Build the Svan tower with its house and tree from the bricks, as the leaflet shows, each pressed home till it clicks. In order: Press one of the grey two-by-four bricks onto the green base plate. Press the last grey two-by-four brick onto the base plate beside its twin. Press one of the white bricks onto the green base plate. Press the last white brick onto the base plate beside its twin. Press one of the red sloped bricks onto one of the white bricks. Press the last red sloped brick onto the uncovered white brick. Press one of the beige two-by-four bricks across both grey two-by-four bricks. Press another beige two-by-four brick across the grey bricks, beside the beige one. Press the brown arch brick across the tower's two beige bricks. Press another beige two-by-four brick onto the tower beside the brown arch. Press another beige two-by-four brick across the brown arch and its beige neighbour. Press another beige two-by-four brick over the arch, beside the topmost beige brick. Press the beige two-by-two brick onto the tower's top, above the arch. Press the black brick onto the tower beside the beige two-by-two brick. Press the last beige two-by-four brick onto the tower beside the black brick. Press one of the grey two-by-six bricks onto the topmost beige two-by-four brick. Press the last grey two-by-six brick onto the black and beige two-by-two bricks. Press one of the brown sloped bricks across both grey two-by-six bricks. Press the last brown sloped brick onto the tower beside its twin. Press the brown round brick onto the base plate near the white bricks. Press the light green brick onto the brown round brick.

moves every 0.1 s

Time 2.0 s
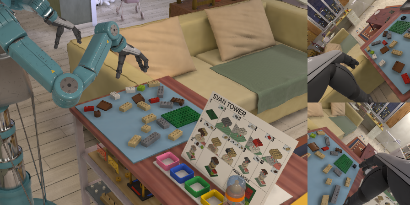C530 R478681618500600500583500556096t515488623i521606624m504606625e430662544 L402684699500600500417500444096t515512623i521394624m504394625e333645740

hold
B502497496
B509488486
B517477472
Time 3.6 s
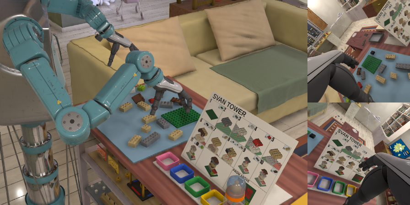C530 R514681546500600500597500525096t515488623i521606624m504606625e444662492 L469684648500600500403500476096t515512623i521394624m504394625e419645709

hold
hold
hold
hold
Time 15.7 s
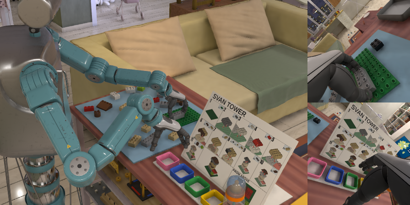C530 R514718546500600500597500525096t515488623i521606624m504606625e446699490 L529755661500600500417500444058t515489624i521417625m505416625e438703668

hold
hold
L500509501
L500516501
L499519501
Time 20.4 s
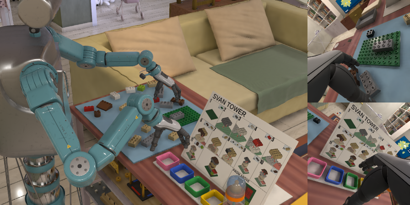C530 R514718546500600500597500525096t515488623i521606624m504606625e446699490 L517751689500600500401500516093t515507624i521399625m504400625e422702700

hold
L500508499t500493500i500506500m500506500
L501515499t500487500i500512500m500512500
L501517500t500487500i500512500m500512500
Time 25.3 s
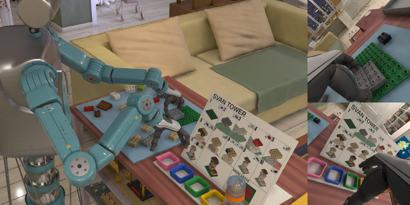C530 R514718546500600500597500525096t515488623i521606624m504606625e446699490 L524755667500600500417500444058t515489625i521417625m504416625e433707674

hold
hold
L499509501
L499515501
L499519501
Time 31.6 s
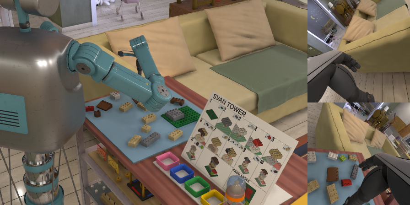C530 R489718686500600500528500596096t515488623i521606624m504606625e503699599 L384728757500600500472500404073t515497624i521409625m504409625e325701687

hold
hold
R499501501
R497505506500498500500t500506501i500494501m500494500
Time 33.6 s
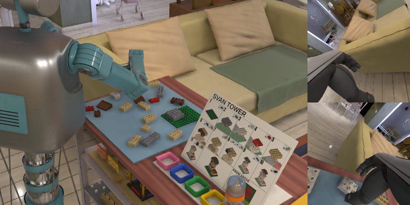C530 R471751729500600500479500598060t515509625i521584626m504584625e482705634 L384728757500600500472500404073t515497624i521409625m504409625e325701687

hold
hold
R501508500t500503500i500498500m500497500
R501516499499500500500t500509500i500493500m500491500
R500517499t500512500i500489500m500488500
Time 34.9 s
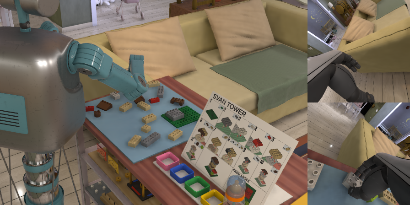C530 R472758728500600499479501598026t515525624i521566625m504566625e480706634 L384728757500600500472500404073t515497624i521409625m504409625e325701687

Rt502524493i499485496m500491498
Rt502526492i500483495m501490497
hold
Rt502524493i499484495
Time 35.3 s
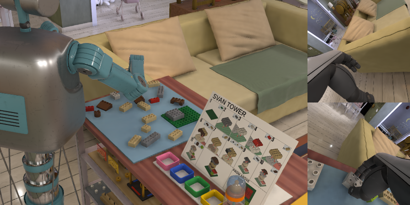C530 R472758728500600499479501598026t515525624i522566625m505566626e480706634 L384728757500600500472500404073t515497624i521409625m504409625e325701687

Rt502523494i499486496m500491497
R500499500t502521494i499487496m500492497
R500491500t502520494i499488496
R502483499t501519495
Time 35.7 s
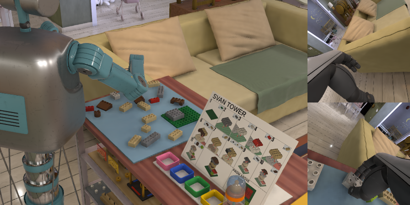C530 R471756728500600499479501598026t515525624i521566625m505566626e481706634 L384728757500600500472500404073t515497624i521409625m504409625e325701687

R512481492500498499500t501518495m500493497
R523484483500496499500
R533491476500494500500
R539497472500494500500t502520495
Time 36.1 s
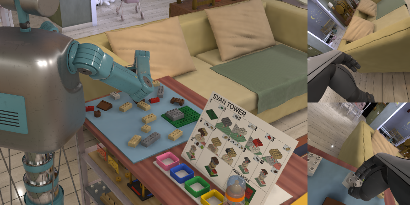C530 R480750722501600500474500597026t515524624i521566625m504566625e488704628 L384728757500600500472500404073t515497624i521409625m504409625e325701687

R542500470500493500500t502521494
R543500470500493500500
R543500470500493500500
R542501469500494500500
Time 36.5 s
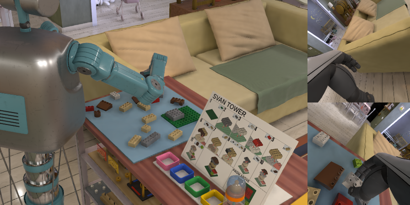C530 R498750709501600500465500594026t515525624i521566625m504566625e497702617 L384728757500600500472500404073t515497624i521409625m504409625e325701687

R542500470500494500500
R542500470500493500500
R542501470499493500500
R542501470499493499500
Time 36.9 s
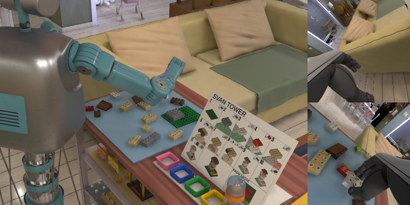C530 R515750696501600501456500590026t515525624i521566625m504566625e502698609 L384728757500600500472500404073t515497624i521409625m504409625e325701687

R542500470500493499500
R541500470500494500500
R537502473500494500500
R532504478500495499500
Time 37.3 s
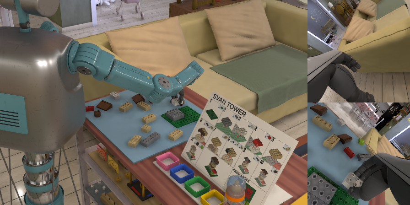C530 R532750683501600501448500585026t515525624i521566625m504566625e505693608 L384728757500600500472500404073t515497624i521409625m504409625e325701687

R524506483500496499500
R516506488
R508505495
R502504499
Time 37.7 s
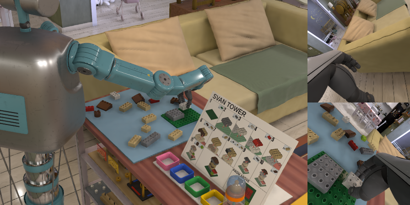C530 R539752678502600502445500583026t515525624i521566625m504566625e506691610 L384728757500600500472500404073t515497624i521409625m504409625e325701687

R500502500499499499500
hold
R500500500500500500500
hold
hold
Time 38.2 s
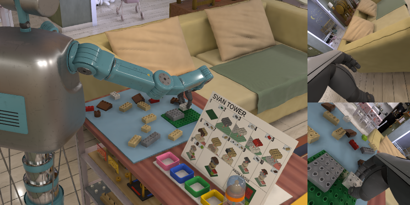C530 R539753678502600501444500583026t515525624i521566625m504566625e506692611 L384728757500600500472500404073t515497624i521409625m504409625e325701687

R500504501499499501500
R499507501499498502500
R499507501
R499505500
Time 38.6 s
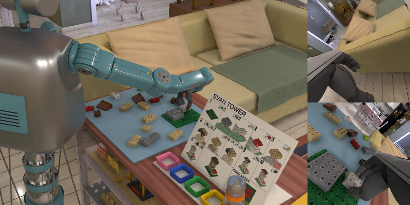C530 R539755678500600500443500582026t516525624i521566625m504566625e505691614 L384728757500600500472500404073t515497624i521409625m504409625e325701687

R500503500t501522494m500492498
R500503500499500500500
hold
hold
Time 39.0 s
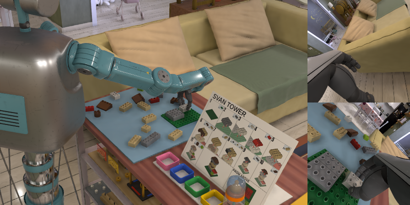C530 R539755678500600500443501582026t515525624i521566625m504566626e505691615 L384728757500600500472500404073t515497624i521409625m504409625e325701687

R500501500
R500499500
R500499499t501521494m500492497
R500500499
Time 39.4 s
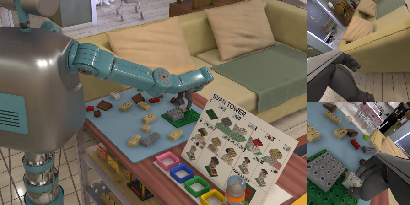C530 R539755678500600499443501582026t515525624i521566625m504566626e505691615 L384728757500600500472500404073t515497624i521409625m504409625e325701687

R500502499
R500503500
R500503500
R500503499500499500500
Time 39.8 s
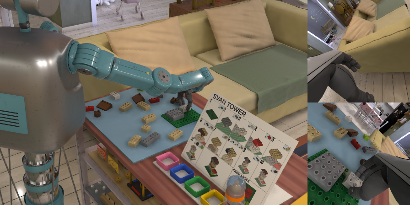C530 R539755678500600500443500582026t515525624i521566625m504566625e505691615 L384728757500600500472500404073t515497624i521409625m504409625e325701687

hold
R500503500500500500500
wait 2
R500507500
R500511500
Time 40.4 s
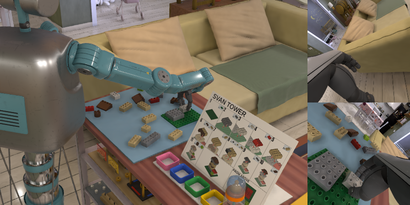C530 R539756678500600500442500582026t515525624i521566625m504566625e505691616 L384728757500600500472500404073t515497624i521409625m504409625e325701687

R500513500
R500513500
Rt502523494i500486496
Rt502525493i500485496m501492498
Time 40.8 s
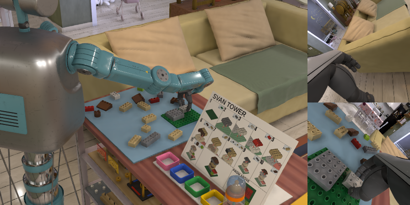C530 R539757678501600501442500582026t516524624i521565625m504565625e504690618 L384728757500600500472500404073t515497624i521409625m504409625e325701687

R500509499t502527492i499484495m501492497
R500506499
R499505499t501526492
hold
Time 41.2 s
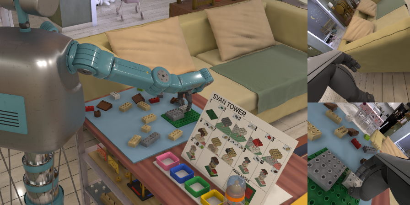C530 R539756678501600500442500582026t516524624i521565625m505565625e504691616 L384728757500600500472500404073t515497624i521409625m504409625e325701687

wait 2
R500505499t501519495i500489497m500494498
R500504499t500506499i500496499m500498500
R500503499t500499500i500501500m500501500
Rt500499500m500501500
R500502499t500499500i500502500m500502500
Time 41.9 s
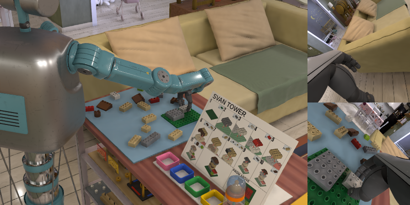C530 R539757678501600500442500582029t516522624i521566625m504566625e504691616 L384728757500600500472500404073t515497624i521409625m504409625e325701687

Rt500498500i500502500m500502500
R500499500t500495500i500507500m500507500
R500496500t500488500i500512500m500512500
R499488501t500485500i500516500m500516500
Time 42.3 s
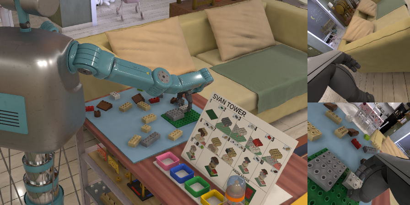C530 R539756678500600500442500582042t515517624i521573625m504573625e505691615 L384728757500600500472500404073t515497624i521409625m504409625e325701687

R495483502t500484500i500518500m500518500
R481485507i500513500m500514500
R467492512
R455497517i500503500e499510482
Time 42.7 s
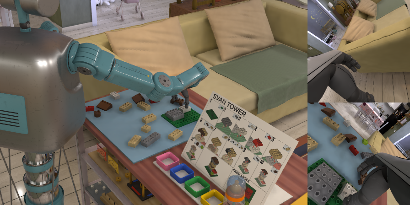C530 R532750681501600500442501582075t515502624i521591625m504592625e505693608 L384728757500600500472500404073t515497624i521409625m504409625e325701687

R449499519
R447500519500499501500
R447500520
R448501520
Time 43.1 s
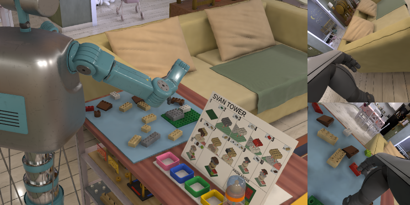C530 R510750689500600499442501581077t515501624i521592625m504592625e503698605 L384728757500600500472500404073t515497624i521409625m504409625e325701687

R448501520501499500500
R448501519
R448500520
R448500520
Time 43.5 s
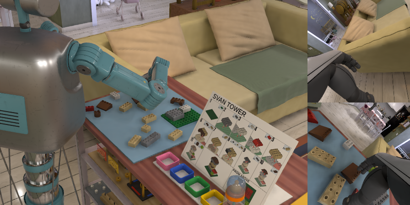C530 R488751698501600500441501581077t515501624i521592625m504592625e499703610 L384728757500600500472500404073t515497624i521409625m504409625e325701687

R448500520500499501500
R447501520
R448500520
R454500517
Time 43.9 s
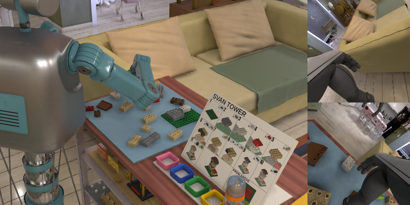C530 R466751707500600500440500580077t515501624i521592625m504592625e491707619 L384728757500600500472500404073t515497624i521409625m504409625e325701687

R461500514
R470501511500499500500
R479500508
R489500504
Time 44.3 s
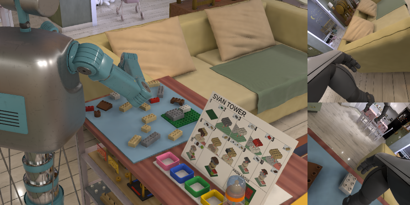C530 R453751712500600500440501580077t515501624i521592625m504592625e485709625 L384728757500600500472500404073t515497624i521409625m504409625e325701687

hold
R500500500
hold
R500502500t500503500i500498500m500497500
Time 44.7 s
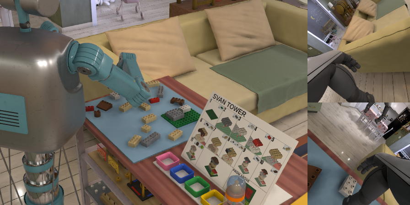C530 R452751712500600500440500580077t515501624i521592625m504592625e484709626 L384728757500600500472500404073t515497624i521409625m504409625e325701687

R500508500t500509500i500492500m500492500
R500514500t500512500i500488500m500488500
R500515500t500512500i500488500m500488500
R500513500t500511500i500488500m500488500
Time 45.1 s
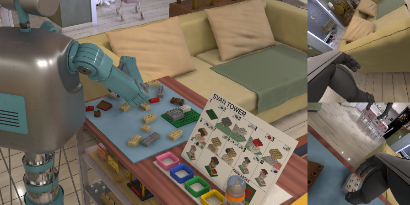C530 R452756712500600500440500580051t516513624i521580626m504579625e483710625 L384728757500600500472500404073t515497624i521409625m504409625e325701687

R500508500t500510500i500493500m500493500
Ri500495500m500495500
R500502500t500503499i500496499m500499499
Rt501515497i500489498m500495499
Rt502527493i499482495m500491497
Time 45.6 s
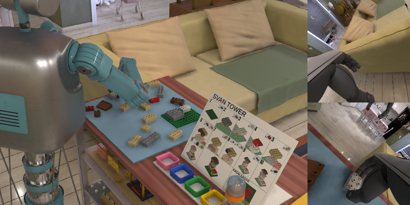C530 R452757712500600500440500580042t516517624i521574625m504575625e482711625 L384728757500600500472500404073t515497624i521409625m504409625e325701687

Rt502530492i499481495m500490497
Rt502531492i499479495m500488497
hold
Rt502529492i500480495m500489497
Rt502528493i500482496m500490498
Rt502525494i500483496m500491498
Rt502524495i500484497
R500500500t501522495i499485497m500492498
R501492500t501521496i499486497
R503484499500502500500t501520496m500493498
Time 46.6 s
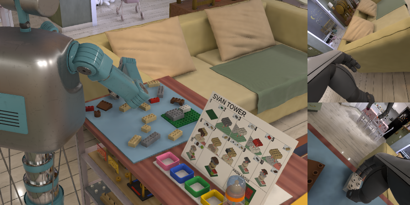C530 R452756712500600500440500580042t516517624i521574625m504574625e483711625 L384728757500600500472500404073t515497624i521409625m504409625e325701687

R512481495501506500500i500487497
R522486490500511500500t501520496
R531491486500515500500
R536495484500518500500t501521495i500486497
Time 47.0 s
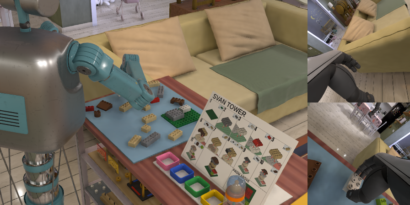C530 R460750709500600500452500588042t515517624i521574625m504574625e488709619 L384728757500600500472500404073t515497624i521409625m504409625e325701687

R538498483500519500500
R538499483500519500500
R538499483500519500500t501523495i499485497m501492498
R538499484499519500500t501524495
